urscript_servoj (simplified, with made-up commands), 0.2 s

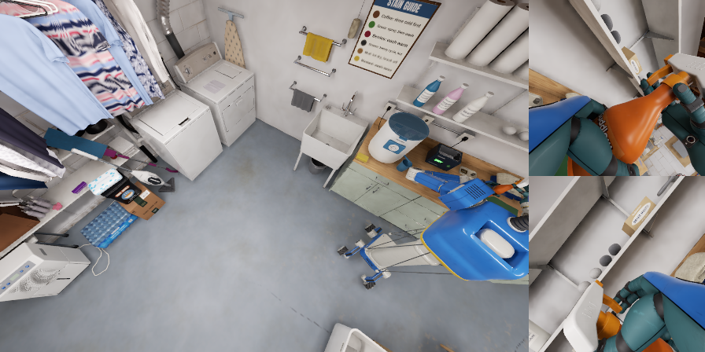R joints 26 26 -27 126 -157 39 -68, 540 45 1304, 16 98 8, 99 -16 -5, 55, tips 15 9 125, 21 80 126, 4 77 126. L joints 18 51 -35 121 45 -9 98, 522 33 1197, 5 -100 0, -100 -5 1, 61, tips 14 -10 125, 21 -92 126, 5 -82 125. Torso joints 769. Base. Camera -1177 547 2350, 27 40 -88, 84 -55 1
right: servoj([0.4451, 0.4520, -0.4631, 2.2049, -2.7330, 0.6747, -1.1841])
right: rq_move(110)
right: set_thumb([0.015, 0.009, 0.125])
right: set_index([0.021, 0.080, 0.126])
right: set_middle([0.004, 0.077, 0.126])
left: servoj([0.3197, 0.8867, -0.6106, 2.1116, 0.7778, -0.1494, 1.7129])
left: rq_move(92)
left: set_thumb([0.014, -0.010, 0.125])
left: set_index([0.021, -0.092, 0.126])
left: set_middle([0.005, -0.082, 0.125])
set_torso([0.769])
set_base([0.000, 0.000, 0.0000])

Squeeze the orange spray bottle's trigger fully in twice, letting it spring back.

right: servoj([0.4439, 0.4518, -0.4631, 2.2070, -2.7339, 0.6747, -1.1843])
right: rq_move(162)
right: set_thumb([0.016, 0.029, 0.122])
right: set_index([0.020, 0.069, 0.124])
right: set_middle([0.004, 0.074, 0.124])
left: servoj([0.3194, 0.8879, -0.6079, 2.1154, 0.7774, -0.1547, 1.7136])
left: rq_move(131)
left: set_thumb([0.019, -0.033, 0.123])
left: set_index([0.020, -0.073, 0.127])
left: set_middle([0.004, -0.077, 0.123])
set_base([0.000, 0.000, -0.0001])
